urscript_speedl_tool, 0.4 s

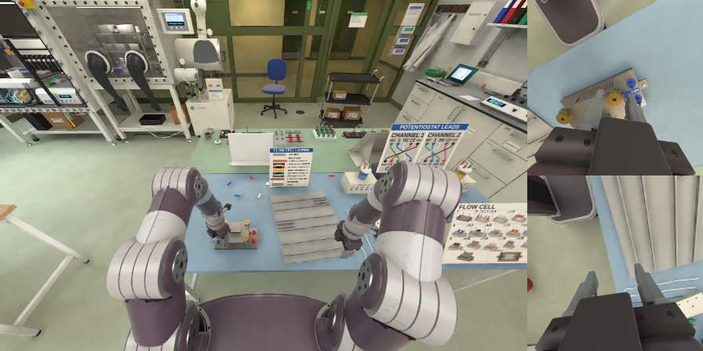R 311 695 313, 0 100 1, -1 -1 100, 64. L -192 766 388, 0 100 0, -82 0 57, 39. Base. Camera 868, 0 69 72, 100 0 0

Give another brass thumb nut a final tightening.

speedl(in_tool([0.000, 0.000, 0.000, 0.00, 0.00, 0.00]), a=5) # right
rq_move(81) # right
speedl(in_tool([-0.001, -0.002, 0.014, 0.00, 0.00, -0.58]), a=5) # left
rq_move(150) # left
set_base([0.000, 0.000, 0.000])
